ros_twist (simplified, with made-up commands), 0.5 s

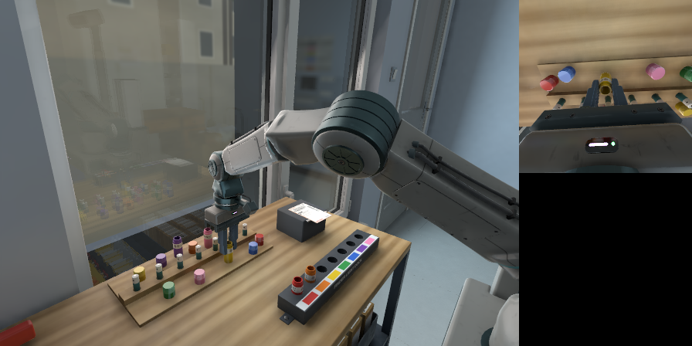R 176 -610 53, 0 0 -100, 100 0 0, 23. Base. Camera 610 -119 485, -70 -63 -33, -67 74 2

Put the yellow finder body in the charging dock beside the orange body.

twist: {linear: {x: -0.025, y: 0.047, z: 0.073}, angular: {x: 0.00, y: 0.00, z: 0.00}}
gripper: {position: 0.013}
cmd_vel: {linear: {x: 0.000, y: 0.000}, angular: {z: 0.000}}
